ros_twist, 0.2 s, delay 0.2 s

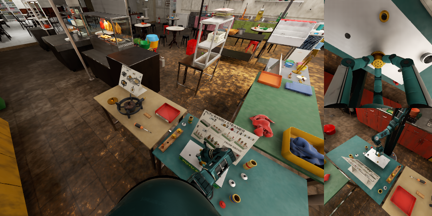R 391 -279 132, -1 0 -100, -50 -87 0, 25, tips 0 -21 152, 18 10 151, -19 11 152. Base. Camera 111 4 971, 69 4 -72, 6 -100 0

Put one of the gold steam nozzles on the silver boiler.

twist: {linear: {x: -0.001, y: 0.001, z: -0.020}, angular: {x: 0.00, y: 0.00, z: 0.00}}
gripper: {position: 0.010}
thumb: {thumb_x: 0.000, thumb_y: 0.000, thumb_z: 0.000}
index: {index_x: 0.000, index_y: 0.000, index_z: 0.000}
middle: {middle_x: 0.000, middle_y: 0.000, middle_z: 0.000}
cmd_vel: {linear: {x: 0.000, y: 0.000}, angular: {z: 0.00}}
